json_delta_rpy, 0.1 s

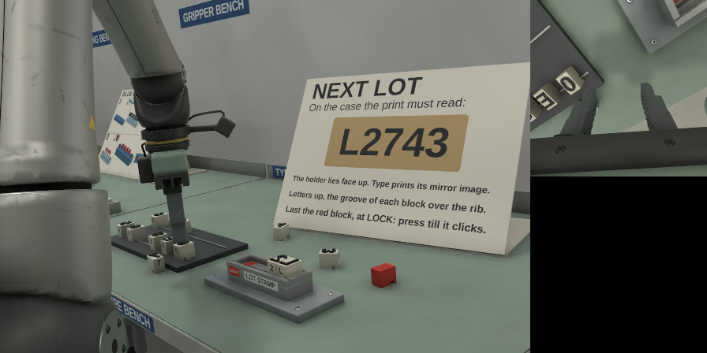R 342 318 926, 0 -1 -100, -50 -87 1, 47. Camera -65 -405 1150, 61 77 -19, 76 -64 -10

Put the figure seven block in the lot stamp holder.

{"arm": {"position": {"x": -3.7, "y": 16.4, "z": -4.5}, "rotation": {"roll": 0.0, "pitch": -0.6, "yaw": 5.4}}}
